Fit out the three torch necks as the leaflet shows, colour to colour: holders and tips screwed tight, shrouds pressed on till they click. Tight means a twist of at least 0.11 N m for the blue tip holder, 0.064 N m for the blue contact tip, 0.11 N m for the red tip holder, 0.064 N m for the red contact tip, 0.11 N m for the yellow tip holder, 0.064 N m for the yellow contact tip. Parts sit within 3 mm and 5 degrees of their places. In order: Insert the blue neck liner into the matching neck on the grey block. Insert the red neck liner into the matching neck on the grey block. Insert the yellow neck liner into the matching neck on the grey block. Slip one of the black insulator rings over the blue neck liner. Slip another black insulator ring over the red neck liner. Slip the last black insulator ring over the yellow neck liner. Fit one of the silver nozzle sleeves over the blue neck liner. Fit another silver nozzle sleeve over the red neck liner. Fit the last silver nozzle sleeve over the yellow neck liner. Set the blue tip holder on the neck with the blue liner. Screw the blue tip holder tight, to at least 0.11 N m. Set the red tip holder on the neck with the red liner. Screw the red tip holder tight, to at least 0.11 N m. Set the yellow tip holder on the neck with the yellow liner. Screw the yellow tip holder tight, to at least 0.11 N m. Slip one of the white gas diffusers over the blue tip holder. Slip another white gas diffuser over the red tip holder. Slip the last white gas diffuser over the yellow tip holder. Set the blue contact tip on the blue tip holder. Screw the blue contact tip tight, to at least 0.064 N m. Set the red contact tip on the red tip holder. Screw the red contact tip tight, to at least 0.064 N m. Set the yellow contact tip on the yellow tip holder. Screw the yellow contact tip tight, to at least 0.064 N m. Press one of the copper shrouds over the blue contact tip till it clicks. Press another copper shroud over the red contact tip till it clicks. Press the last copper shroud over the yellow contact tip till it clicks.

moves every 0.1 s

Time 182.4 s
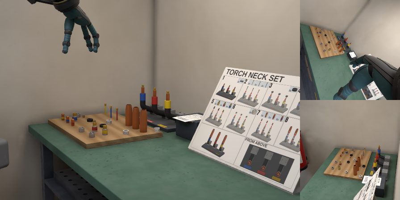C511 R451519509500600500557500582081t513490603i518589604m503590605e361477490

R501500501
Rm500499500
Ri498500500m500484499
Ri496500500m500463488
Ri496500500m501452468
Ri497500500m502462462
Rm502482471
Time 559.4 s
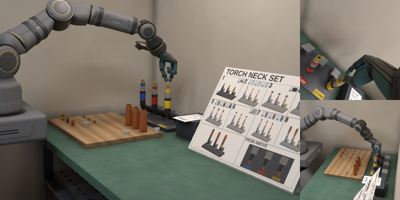C511 R515554633500600500587500549000t513532603i514550605m505537557e421495590

R499500493m500501503
R500507494500498501500t500492501
R501510496t500498501
Ri500499500
Rt500501500m500499501
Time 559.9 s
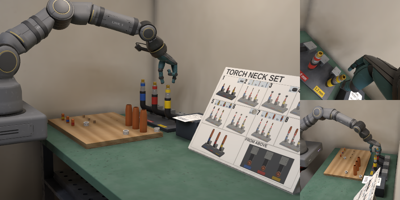C511 R515556631500600500586500552023t513515605i513565606m505538561e422494589

Rt500501500
hold
Rt500501500m500499501
R500502500
R500507500i500499499
R500513500i500498499
R500516500
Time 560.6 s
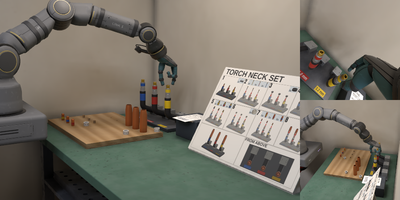C511 R515557631499600500586500552020t513516604i513563606m505536562e422495589

R500517499
R500514499
R501510499500500499500
R501505500
hold
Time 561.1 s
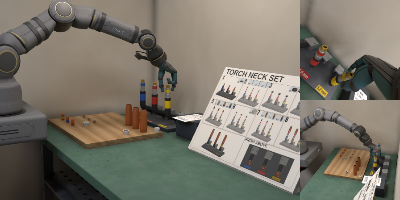C511 R515563631500600500586500552020t513516604i513562605m505536562e423496590

hold
hold
R500500499t500504500i500497500
Rt500505500i500496500
Ri500496500
Rt500504500i500496500
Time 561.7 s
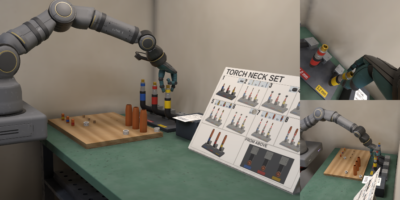C511 R515564631500600500586500552014t513521605i513558605m505536562e423496590

Rt500504500i500496500
Rt500504500i500496500
Rt500504500i500496500
Rt500504500i500496500
Rt499500500i500496500
Rt500508498i501492498
Rt502522491i503479491m500500498
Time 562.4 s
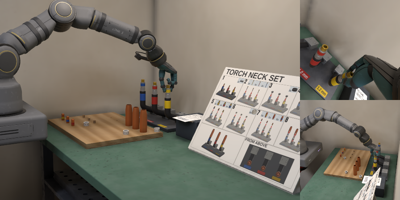C511 R515564631500600500586500552006t513526604i513552605m505536562e423496590

Rt504535482i506468482m500500497
Rt505535481i507467481
Rt505536481i507467480m500500497
Rt506535481m500500497
R501499499500501500500
R501498499500503500500m500500497
R501498499500506501500
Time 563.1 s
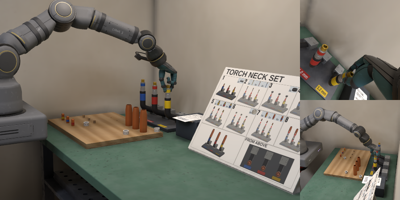C511 R515564631500600500586500551004t512527604i514552605m505536557e423496590

R501499499500508501500
R500499499500510500500m500500498
R500499499500511500500
R500499499499512500500
R501499499500512500500m500501499
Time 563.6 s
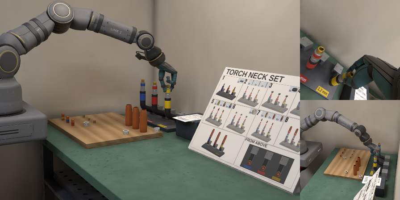C511 R515564631500600500592500538004t510527604i514552605m505536554e420498593

hold
R501498498500505499500t510535480m500501499
R501498498
hold
R501498498500500500500
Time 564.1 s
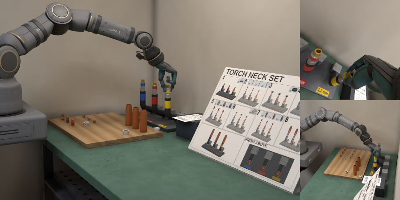C511 R515564631500600500595500531005t509527604i514551605m505538553e419499595

hold
hold
R501498498500503500500
R501498498500505500500t511535480
R501498498500507500500
R501498498500507500500
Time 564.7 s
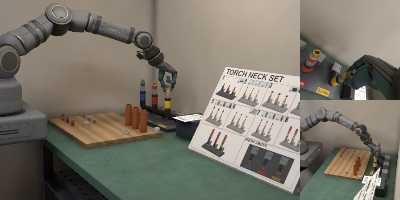C511 R515564631500600500596500526005t510527604i514551605m505538553e418500596

R501498498500508500500t512536480i506468481
R501498497500508500500
R501498497500508500500
R501498497500508500500
R501499496500508500500
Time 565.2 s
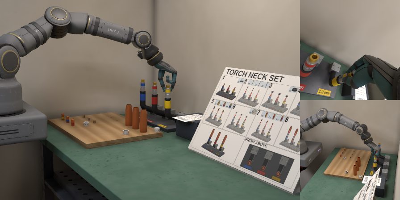C511 R515564632500600500599500517004t513527604i514551605m505538553e417502598

R501499496500508500500
R498499494499506501500t496515491i506470481
R496498494499505500500t495507497i506473483
hold
R496499494500503501500t495507496i506472482
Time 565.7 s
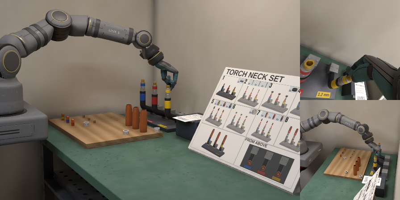C511 R516563632501600500600499508000t523553594i514545603m505538553e417504600

R496499493500503501500
R496499493500503501500t494506496
R496500493499504501500
R496500493499506501500
R496500493500507501500
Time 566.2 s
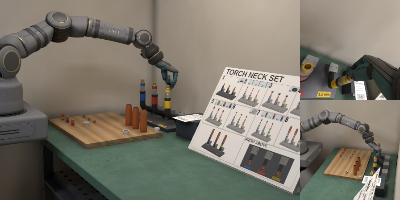C511 R516563632500600500600500502000t523554593i514544603m505538553e417505601

R496500494500508500500
R496500494500508500500
R495501494499507501500
R495500493499505501500
hold
